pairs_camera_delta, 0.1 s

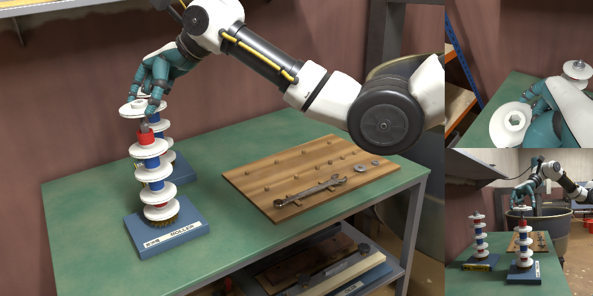R -157 -85 714, -42 90 7, -57 -33 75, 50, tips 16 3 125, 15 91 126, 6 45 63, -10 43 56, -22 42 51. Base. Camera 544, -10 -88 -46

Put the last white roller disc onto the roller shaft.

position x=+0 y=+8 z=+7 rotation rx=-0.1 ry=-0.4 rz=-0.3 grip=-15 thumb thumb_x=+1 thumb_y=+18 thumb_z=+0 index index_x=+1 index_y=-17 index_z=+0 middle middle_x=+0 middle_y=+0 middle_z=+0 ring ring_x=+0 ring_y=+0 ring_z=+0 little little_x=+0 little_y=+0 little_z=+0 | base forward=+0 left=+0 turn_left=+0.0
